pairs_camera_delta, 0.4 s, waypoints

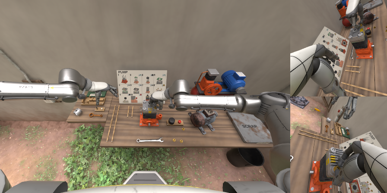R 70 70 683, 1 66 75, -87 -36 33, 1, tips 18 39 122, 19 64 124, 7 48 71, -11 45 63. L -234 17 650, 0 66 75, -79 47 -41, 104, tips 9 10 133, 25 -111 135, 7 -113 136, -11 -113 132. Base. Head 0 49. Camera 781, 0 -66 -75

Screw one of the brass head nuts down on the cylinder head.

R: position x=+0 y=+1 z=+0 rotation rx=+0.5 ry=+32.8 rz=+38.1 grip=-1 thumb thumb_x=+1 thumb_y=+13 thumb_z=-4 index index_x=+2 index_y=-15 index_z=-7 middle middle_x=+0 middle_y=+1 middle_z=-4 ring ring_x=+0 ring_y=+1 ring_z=-3 | L: position x=-1 y=+0 z=+0 rotation rx=-0.2 ry=+0.1 rz=+0.0 grip=-1 thumb thumb_x=+0 thumb_y=-1 thumb_z=+0 index index_x=+0 index_y=-1 index_z=+0 middle middle_x=+0 middle_y=+0 middle_z=+0 ring ring_x=+0 ring_y=+0 ring_z=+0 | base forward=+0 left=+0 turn_left=+0.0
